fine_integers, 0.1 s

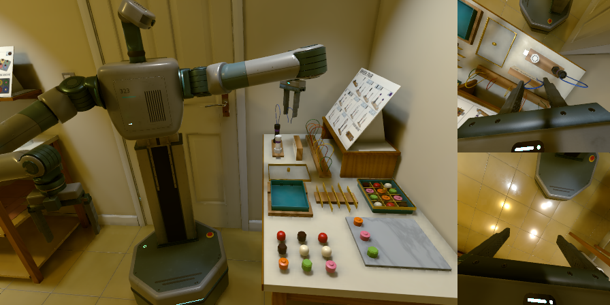R 465 -236 78, 0 0 -100, 0 100 0, 128. L -10 667 215, 1 -3 -100, -94 -35 0, 52. Base. Camera 1152 160 635, -88 14 -45, 18 98 -6
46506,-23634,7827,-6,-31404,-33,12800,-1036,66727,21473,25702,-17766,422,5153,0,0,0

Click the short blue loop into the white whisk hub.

46514,-23628,7820,-9,-31412,-55,12800,-436,63248,18680,23615,-20277,449,4153,4,5,-2
